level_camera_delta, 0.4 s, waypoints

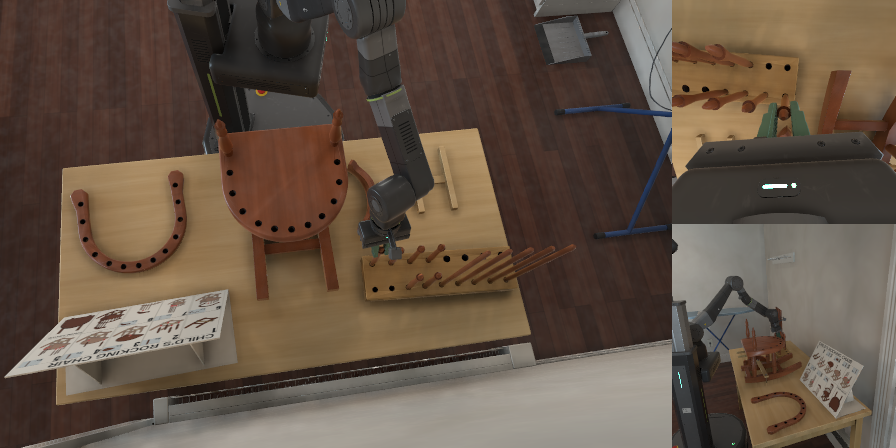R 188 1120 300, 6 97 -23, -97 1 -25, 18. Base. Camera 1303, 7 95 31, 100 -7 0

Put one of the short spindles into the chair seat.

R454360515501506500483
